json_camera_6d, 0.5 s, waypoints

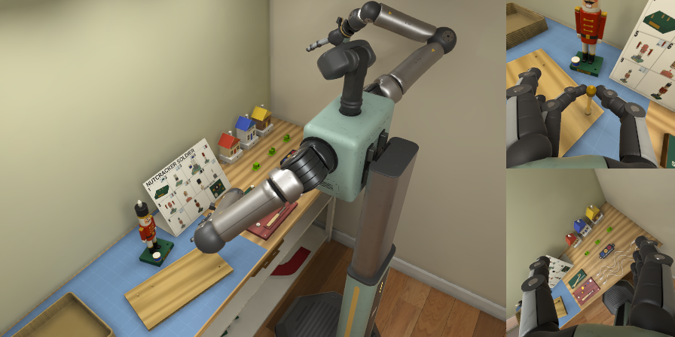R 311 -506 1747, -41 31 86, 91 10 40, 126, tips 0 -75 145, 23 74 147, 0 74 147, -23 74 147. L -208 237 1608, -84 36 41, 10 -64 77, 10, tips 0 16 145, 23 -79 144, 0 -12 147, -23 -81 144. Base. Camera 1366, -4 -77 -64
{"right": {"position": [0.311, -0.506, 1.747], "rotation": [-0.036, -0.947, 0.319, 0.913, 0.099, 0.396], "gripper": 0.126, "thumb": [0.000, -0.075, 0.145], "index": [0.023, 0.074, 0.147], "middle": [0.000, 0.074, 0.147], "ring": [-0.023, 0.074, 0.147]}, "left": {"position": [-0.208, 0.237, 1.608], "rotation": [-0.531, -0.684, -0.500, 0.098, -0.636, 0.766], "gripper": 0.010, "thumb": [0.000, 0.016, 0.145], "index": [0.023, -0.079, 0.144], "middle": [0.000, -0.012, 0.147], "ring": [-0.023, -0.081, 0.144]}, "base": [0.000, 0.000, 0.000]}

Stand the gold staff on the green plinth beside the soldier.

{"right": {"position": [0.311, -0.505, 1.746], "rotation": [-0.036, -0.947, 0.319, 0.913, 0.099, 0.397], "gripper": 0.126, "thumb": [0.000, -0.075, 0.145], "index": [0.023, 0.074, 0.147], "middle": [0.000, 0.074, 0.147], "ring": [-0.023, 0.074, 0.147]}, "left": {"position": [-0.229, 0.197, 1.581], "rotation": [-0.531, -0.684, -0.500, 0.098, -0.636, 0.766], "gripper": 0.000, "thumb": [0.000, 0.008, 0.142], "index": [0.023, -0.078, 0.145], "middle": [0.000, -0.001, 0.142], "ring": [-0.023, -0.078, 0.145]}, "base": [0.000, 0.000, 0.000]}
